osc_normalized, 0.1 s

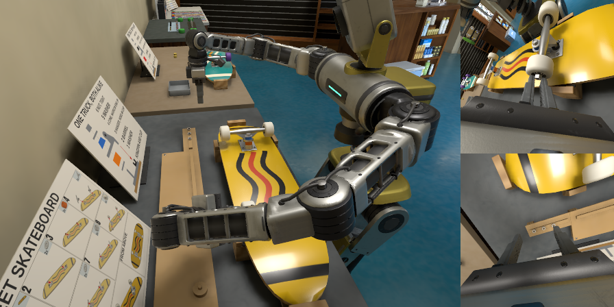R 459 -360 203, 0 0 -100, 9 100 0, 64. L 422 195 124, -71 -54 -45, 0 64 -77, 12. Base. Camera 511 703 645, -13 -82 -56, -99 16 -1

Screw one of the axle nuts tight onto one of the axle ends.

[0.000, 0.000, 0.000, 0.000, 0.000, 0.000, -0.17, 0.004, 0.003, 0.000, 0.000, 0.000, 0.000, 0.51, 0.000, 0.000, 0.000]
